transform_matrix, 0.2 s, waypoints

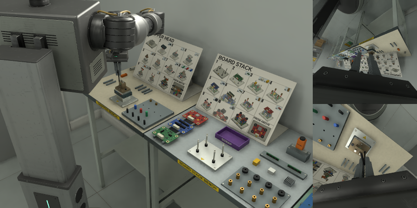R 520 -61 1018, 0 0 -100, -20 98 0, 4. L 398 308 1107, 0 -71 -71, 100 0 0, 22. Base. Camera -860 -622 1774, 81 21 -54, 24 -97 -1
right matrix: -0.979 -0.205 0.000 0.520 -0.205 0.979 -0.002 -0.061 0.000 -0.002 -1.000 1.018; gripper: 0.004
left matrix: -0.004 1.000 -0.002 0.398 0.707 0.001 -0.707 0.308 -0.707 -0.004 -0.707 1.107; gripper: 0.022
base: 0.000 0.000 0.000

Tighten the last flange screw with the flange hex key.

right matrix: -0.937 -0.351 -0.002 0.520 -0.351 0.937 -0.002 -0.061 0.003 -0.001 -1.000 1.024; gripper: 0.000
left matrix: -0.004 1.000 -0.004 0.399 0.709 0.000 -0.705 0.308 -0.705 -0.005 -0.709 1.107
